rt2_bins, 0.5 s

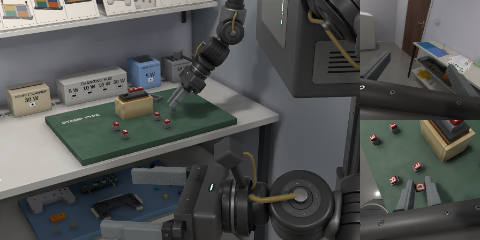R 310 -592 77, 64 10 -76, 15 -99 0, 21. L 390 409 365, 96 -25 -7, -25 -97 1, 110. Camera 344 970 727, -3 -91 -41, -100 4 -2

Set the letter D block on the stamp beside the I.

0 209 106 179 128 129 171 217 128 128 128 128 128 128 0
